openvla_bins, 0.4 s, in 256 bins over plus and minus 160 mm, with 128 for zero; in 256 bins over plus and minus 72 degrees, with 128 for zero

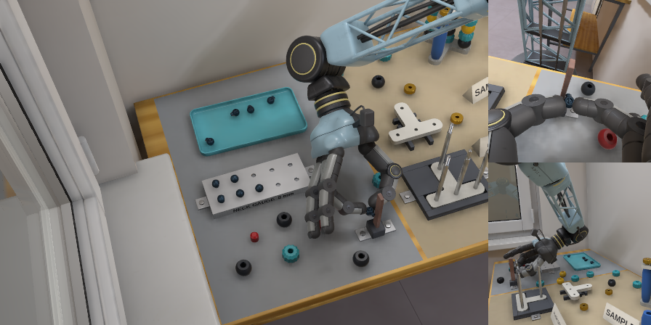R 210 80 1045, 30 94 -16, -92 24 -30, 7, tips 0 -17 158, 30 94 176, 0 14 161, -30 94 176. Base. Camera 1715, -8 -62 -78

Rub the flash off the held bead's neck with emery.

126 116 115 128 128 128 0 128 128 128 128 128 128 128 128 128 128 128 128 128 128 128
